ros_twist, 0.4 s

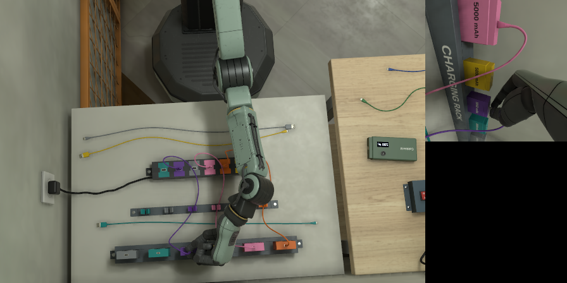R 904 -109 963, 11 -86 -49, 99 12 2, 0, tips 18 48 148, 22 65 149, 8 54 76, -14 52 68. Base. Camera 865 -55 2269, -20 1 -98, 5 100 0

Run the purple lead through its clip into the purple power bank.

twist: {linear: {x: -0.002, y: -0.002, z: -0.002}, angular: {x: 0.00, y: -0.09, z: -0.22}}
gripper: {position: 0.000}
thumb: {thumb_x: 0.000, thumb_y: 0.000, thumb_z: 0.000}
index: {index_x: 0.000, index_y: 0.000, index_z: 0.000}
middle: {middle_x: 0.000, middle_y: 0.000, middle_z: 0.000}
ring: {ring_x: 0.000, ring_y: 0.000, ring_z: 0.000}
cmd_vel: {linear: {x: 0.000, y: 0.000}, angular: {z: 0.000}}
